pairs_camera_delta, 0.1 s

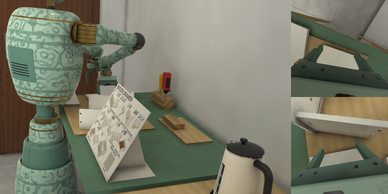R -221 -5 1947, 13 96 -23, -93 4 -36, 100. L -338 -107 2204, -7 96 28, 87 -8 49, 100. Base. Camera 644, 7 -96 -28

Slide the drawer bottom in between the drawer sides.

R: position x=-1 y=+1 z=+0 rotation rx=+0.2 ry=+0.0 rz=+0.1 | L: position x=-7 y=+15 z=+0 rotation rx=-0.6 ry=+5.9 rz=+2.0 | base forward=+0 left=+0 turn_left=+0.0
